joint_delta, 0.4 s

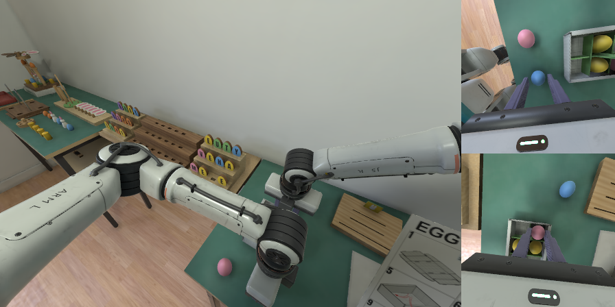R joints 103 17 -125 98 -94 60 104, 483 -96 62, 19 -8 -98, -38 -93 0, 35. L joints 75 6 -99 110 72 -86 -5, 289 -38 45, 0 0 -100, 93 -36 0, 50. Torso joints 390. Base. Camera 153 16 569, 75 14 -65, 19 -98 0

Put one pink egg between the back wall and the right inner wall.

R500500500500500500501515 L500500500500500500500493 B500500500
